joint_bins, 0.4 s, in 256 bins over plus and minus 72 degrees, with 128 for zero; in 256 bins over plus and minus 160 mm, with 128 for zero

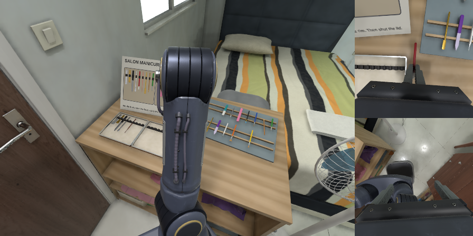R joints 24 -25 26 104 -9 98 -2, 240 -260 322, 0 0 -100, 0 -100 0, 110. L joints -1 10 -70 115 18 29 -39, 241 556 63, 20 19 -96, 68 -73 0, 6. Torso joints 443. Base. Head 67 44. Camera 2 76 660, 28 66 -70, 92 -39 0

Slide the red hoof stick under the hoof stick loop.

128 128 128 128 128 128 128 255 169 128 141 120 148 140 89 1 128 128 128 128 128 128
